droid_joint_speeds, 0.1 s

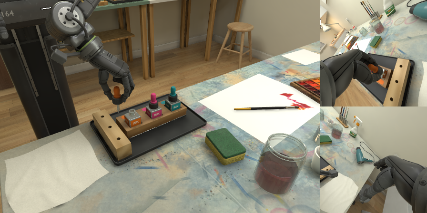R joints 127 38 -112 100 85 -68 63, 570 -143 347, 0 0 -100, 100 0 0, 81, tips 13 -10 103, 18 89 104, 3 90 105, -11 90 102, -24 88 86. L joints 108 6 -127 88 80 -79 130, 559 53 135, 0 0 -100, -67 -74 1, 18, tips 12 -23 104, 20 -55 106, 5 -52 105, -8 -34 48, -18 -35 43. Torso joints 672. Base. Camera 1001 -169 442, -64 52 -57, 63 77 -1

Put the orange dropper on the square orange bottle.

[0.00, 0.01, 0.00, 0.01, 0.00, 0.00, 0.00, 0.00, 0.000, 0.000, 0.000, 0.000, 0.000, 0.000, 0.000, 0.000, 0.000, 0.000, 0.000, 0.000, 0.000, 0.000, 0.000, 0.08, -0.07, -0.22, -0.15, 0.33, 0.02, 0.18, 0.95, 0.000, 0.000, 0.000, 0.000, 0.000, 0.000, 0.000, 0.000, 0.000, 0.000, 0.000, 0.000, 0.000, 0.000, 0.000, 0.001, 0.000, 0.000, 0.00]
